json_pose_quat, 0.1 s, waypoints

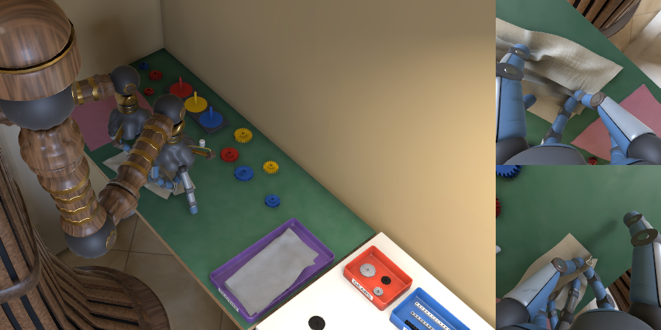R 397 87 817, 1 -1 -100, -100 -8 -1, 0, tips 0 2 176, 115 0 177, 0 21 176, -116 0 177. L 325 262 797, -1 0 -100, -99 -13 1, 0, tips 0 2 178, 120 0 175, 0 -16 176, -117 0 176. Base. Camera 47 -1104 2297, 29 59 -75, 91 -41 3
{"right": {"position": [0.397, 0.087, 0.817], "rotation": [0.001, -0.735, 0.678, -0.006], "gripper": 0.000, "thumb": [0.000, 0.002, 0.176], "index": [0.115, 0.000, 0.177], "middle": [0.000, 0.021, 0.176], "ring": [-0.116, 0.000, 0.177]}, "left": {"position": [0.325, 0.262, 0.797], "rotation": [0.004, 0.750, -0.661, -0.003], "gripper": 0.000, "thumb": [0.000, 0.002, 0.178], "index": [0.120, 0.000, 0.175], "middle": [0.000, -0.016, 0.176], "ring": [-0.117, 0.000, 0.176]}, "base": [0.000, 0.000, 0.000]}

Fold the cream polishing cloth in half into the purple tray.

{"right": {"thumb": [0.000, 0.008, 0.171], "index": [0.116, 0.000, 0.177], "middle": [0.000, 0.008, 0.170]}, "left": {"position": [0.327, 0.262, 0.796], "rotation": [0.001, 0.750, -0.661, -0.002], "thumb": [0.000, -0.009, 0.170], "index": [0.116, 0.000, 0.177], "middle": [0.000, -0.003, 0.169], "ring": [-0.116, 0.000, 0.176]}, "base": [0.001, 0.001, 0.000]}
